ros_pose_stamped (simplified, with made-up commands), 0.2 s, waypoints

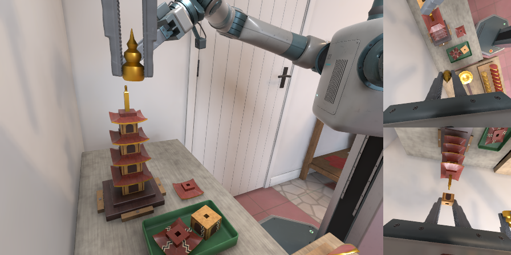R 667 319 366, 57 51 -64, -66 75 0, 33. L 542 487 377, 0 1 -100, -88 -47 0, 26. Base. Camera 403 718 396, 22 -91 -35, -96 -26 6
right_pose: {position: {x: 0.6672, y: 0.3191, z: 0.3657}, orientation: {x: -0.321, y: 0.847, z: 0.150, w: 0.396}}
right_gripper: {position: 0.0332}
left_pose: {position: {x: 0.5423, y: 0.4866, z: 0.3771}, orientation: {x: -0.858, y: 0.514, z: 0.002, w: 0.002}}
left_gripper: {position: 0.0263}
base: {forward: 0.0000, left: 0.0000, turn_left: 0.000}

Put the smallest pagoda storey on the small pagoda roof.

right_pose: {position: {x: 0.6661, y: 0.3184, z: 0.3543}, orientation: {x: -0.321, y: 0.847, z: 0.150, w: 0.396}}
right_gripper: {position: 0.0000}
left_gripper: {position: 0.0004}
base: {forward: 0.0000, left: -0.0001, turn_left: 0.000}
